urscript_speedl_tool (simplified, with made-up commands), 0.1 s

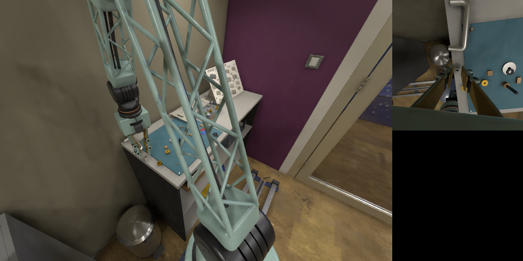R -270 570 525, 0 100 0, 78 0 62, 26. Head -53 39. Camera 618, 0 63 77, 100 0 0

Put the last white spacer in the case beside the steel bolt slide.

speedl(in_tool([-0.004, -0.004, 0.034, 0.00, 0.00, 0.00]), a=5)
rq_move(218)
set_head([0.00, 0.00])
